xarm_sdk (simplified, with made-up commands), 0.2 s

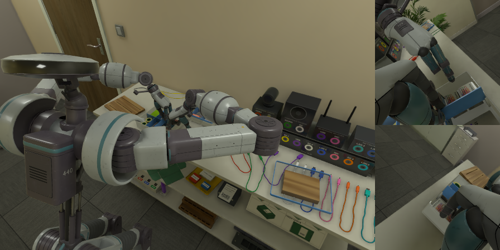R 560 -179 72, 1 -7 -100, -1 100 -7, 72, tips 21 -5 153, 21 121 155, 9 54 93. L 631 -56 83, -1 -4 -100, 24 97 -4, 0, tips 21 -49 153, 30 -66 154, 6 -66 154. Base. Camera -327 -601 943, 70 29 -65, 35 -94 -5
right.set_servo_cartesian([560.3, -178.5, 72.1, -175.9, 0.6, -179.3])
right.set_gripper_position(511)
right.move_thumb(21.0, -4.6, 153.4)
right.move_index(21.3, 120.5, 154.5)
right.move_middle(8.7, 54.1, 92.7)
left.set_servo_cartesian([631.1, -55.8, 82.8, -177.4, -0.1, 166.3])
left.set_gripper_position(0)
left.move_thumb(21.3, -48.9, 152.9)
left.move_index(30.1, -65.6, 154.3)
left.move_middle(5.6, -66.4, 154.2)
base.move(0.0, 0.0, 0.0)

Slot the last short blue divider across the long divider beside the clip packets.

right.set_servo_cartesian([560.3, -179.6, 68.4, -175.0, 0.5, -179.3])
right.set_gripper_position(510)
right.move_thumb(21.1, -4.6, 153.5)
right.move_index(22.0, 120.1, 154.8)
right.move_middle(8.7, 54.1, 92.8)
left.set_servo_cartesian([632.4, -55.9, 78.8, -177.5, -0.2, 166.3])
left.move_thumb(23.2, -68.0, 145.8)
left.move_index(29.1, -52.7, 149.6)
left.move_middle(6.5, -60.6, 151.4)
